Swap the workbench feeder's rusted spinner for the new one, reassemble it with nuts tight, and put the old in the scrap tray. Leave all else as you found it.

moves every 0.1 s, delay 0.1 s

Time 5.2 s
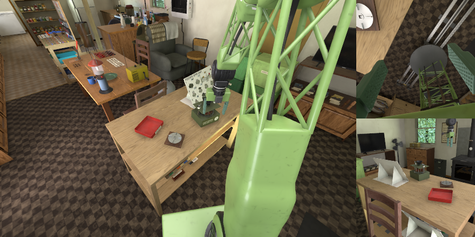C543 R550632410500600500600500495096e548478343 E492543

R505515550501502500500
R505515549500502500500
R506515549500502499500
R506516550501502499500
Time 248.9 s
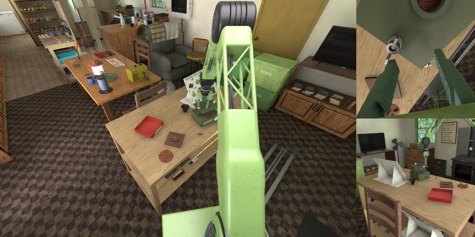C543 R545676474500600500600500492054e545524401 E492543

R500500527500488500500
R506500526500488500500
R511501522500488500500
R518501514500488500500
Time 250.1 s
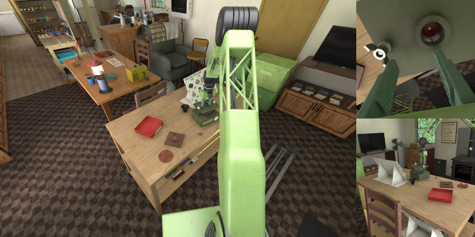C543 R552676478500600501589500546054e549526402 E492543

R478500505499488500500
R479500515500488500500
R483501522500488500500
R489501525500488500500
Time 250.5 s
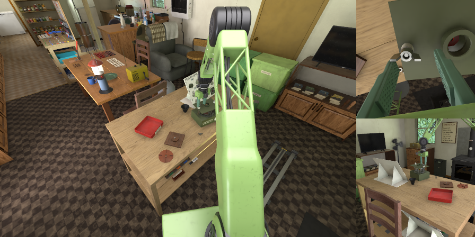C543 R543676482500600500578500562054e543529404 E492543

R496500524500488501500
R506500521501488501500
R514500515501488500500
R518500505500488500500
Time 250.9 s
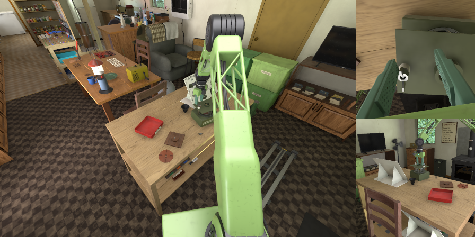C543 R543677491500600500565500576055e544534408 E492543

R520500495500488500500
R520500489500488500500
R513500485500488500500
R503500482501488500500
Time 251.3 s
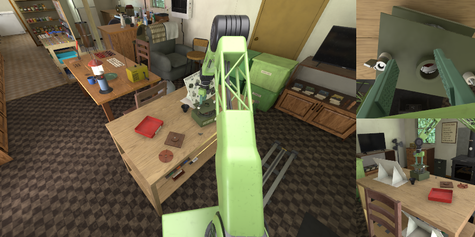C543 R551677489500600500550500587054e549532406 E492543

R493500481500488500500
R484500484500488500500
R478500491500488500500
R474499500499488500500
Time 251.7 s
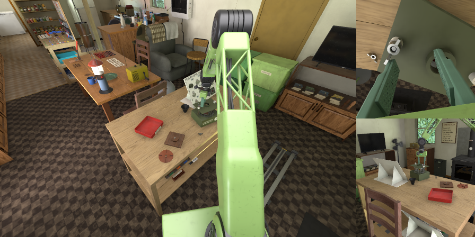C543 R547677482500600501533499594054e545528403 E492543

R473500508499488500500
R476501513500488500500
R483500517500488500500
R494500521500488500500
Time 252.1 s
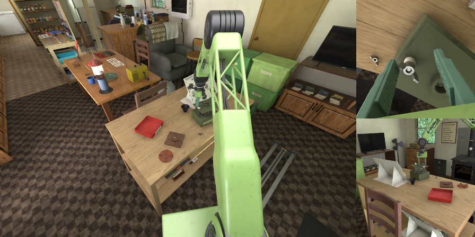C543 R537677485500600500515500599055e539531406 E492543

R503501520500488500500
R512501514500488500500
R519500507501488500500
R522500502501488500500
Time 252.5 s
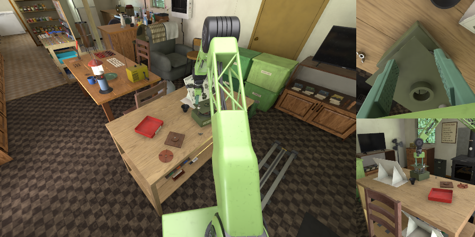C543 R539677492500600500496500600055e542534408 E492543

R520500496500490500500
R515501486500495500500
R508500478
R498499476
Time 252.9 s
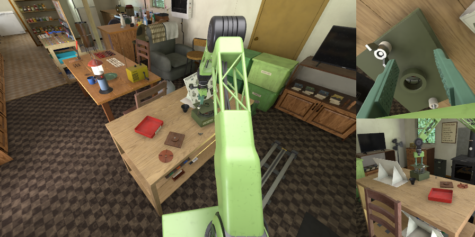C543 R546677489500600500485500599054e546531406 E492543

R492500479
R495501483
R497500488
R492499494
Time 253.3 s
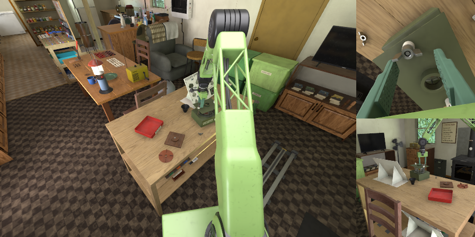C543 R545677481500600501485500599054e544527403 E492543

R489500497
hold
R499500500
hold
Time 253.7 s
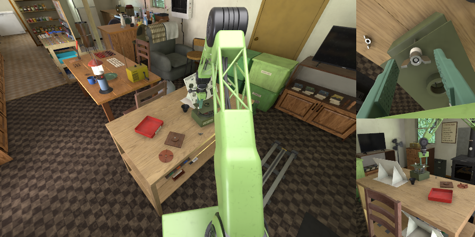C543 R542677479500600500485500599054e543527403 E492543

hold
hold
R500492500
R500485497500503500500
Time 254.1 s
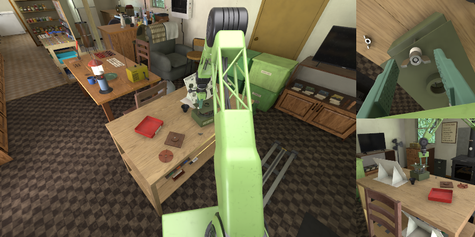C543 R542677479500600500485500599054e543526402 E492543

R501484486500514500500
R502489476500526500500
R502494472500533500500
R502498473500535500500
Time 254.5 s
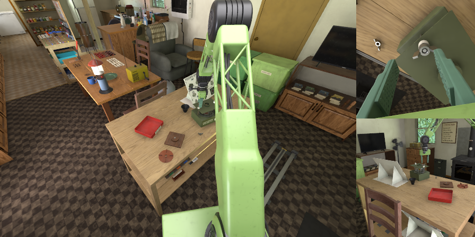C543 R542671472500600500513500599054e543519396 E492543

R502501476499535500500
R502503477499535501500
R502506478500536500500
R502511478500536500500
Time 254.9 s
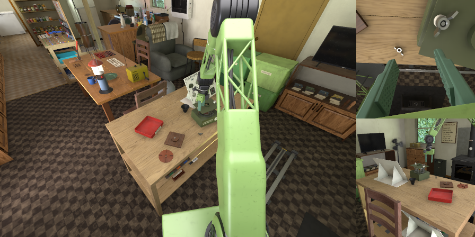C543 R543672461500600500562500578054e543515392 E492543

R501521478500534500500
R502531478499532500500
R501539480499526500500
R501544483500521500500
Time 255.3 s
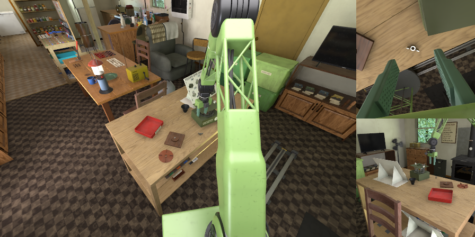C543 R544682452500600500592500538054e544520397 E492543

R501547485500519500500
R501546485500518500500
R501543485500517500500
R501539486500515500500
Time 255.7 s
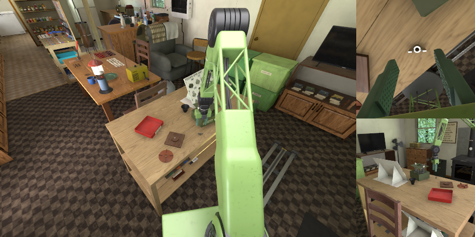C543 R544703445500600500600500510054e544532407 E492543

R501530492500509500500
R500519496500504500500
R500508499
R500502500
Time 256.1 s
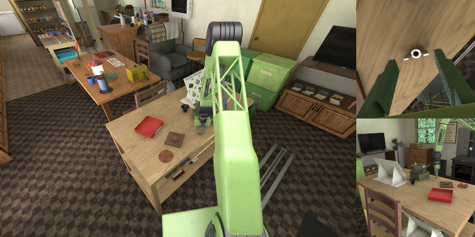C543 R544714442500600500600500497054e544539412 E492543

hold
hold
R500505500
R501511499
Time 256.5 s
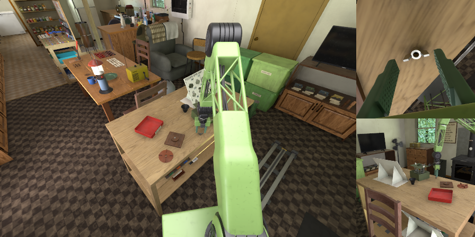C543 R544715442500600500600500498054e544540412 E492543

R501512499
R500510500
hold
R500502500
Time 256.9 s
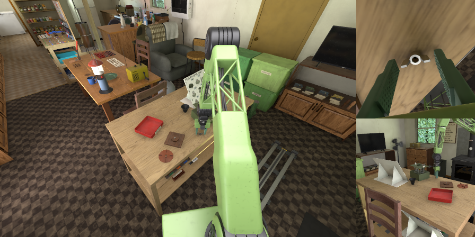C543 R545720442500600500600500498054e544544414 E492543

R500500499500500500476
R500500500
hold
hold
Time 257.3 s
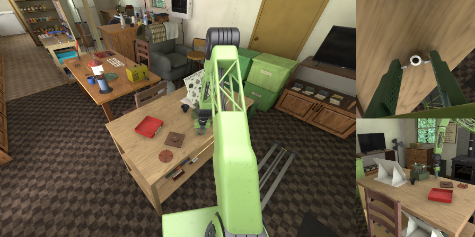C543 R544720442500600500600500498041e544544415 E492543

hold
hold
R500499500
R500493500
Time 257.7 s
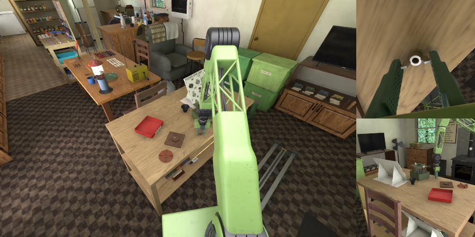C543 R545719442500600500600500498040e544544414 E492543

R500486500
R500482500
R500484500
R500491500
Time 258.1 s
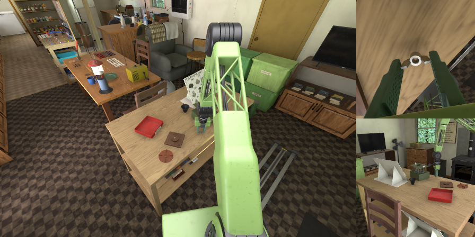C543 R545713442500600500600500498040e544538411 E492543

R500497500
hold
hold
R503493503
R507485507
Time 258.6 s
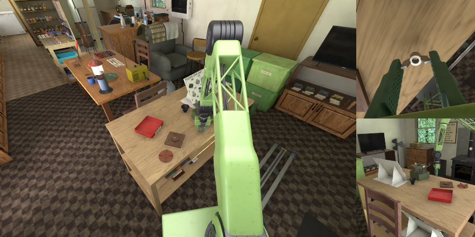C543 R545712442500600500600500498040e545537410 E492543

R512475511
R515468514
R517462517
R519459518
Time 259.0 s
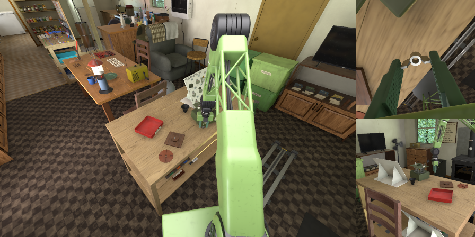C543 R550700447500600500600500498040e549528403 E492543

R520458519
R519459519
R519461522
R521465526
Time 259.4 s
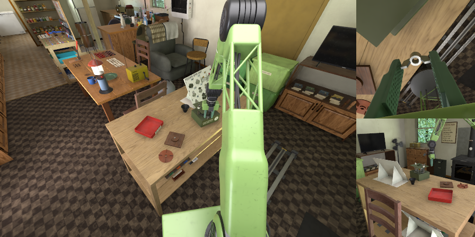C543 R559681456500600500600500498040e555518395 E492543

R522475532
R522485539
R522491543
R520492544
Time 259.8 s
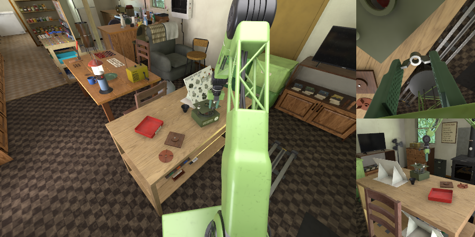C543 R568671471500600499600500498040e560521397 E492543

R517492546501500500500
R514495546
R510501542
R507507535
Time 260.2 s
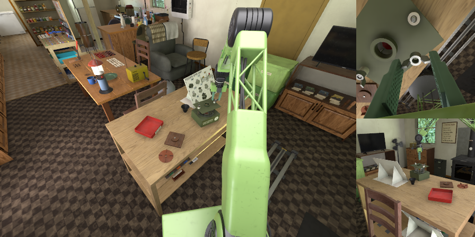C543 R575668491500600499600500498040e564532405 E492543

R503513521
R501514507
R500509500
hold
